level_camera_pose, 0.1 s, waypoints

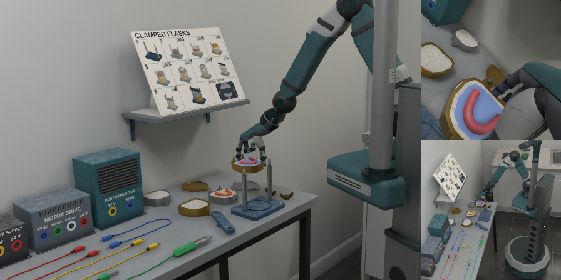R 119 454 1564, -3 100 -2, -81 -1 59, 57, tips 15 -2 125, 15 95 126, 6 45 63. Base. Camera 615, -1 23 97, 100 4 0
R530614641497600498419499559057t500500500i500500500m500500500 B500500500

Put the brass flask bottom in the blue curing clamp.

R534623633497600497420500560042t504540497i502459496 B501500501
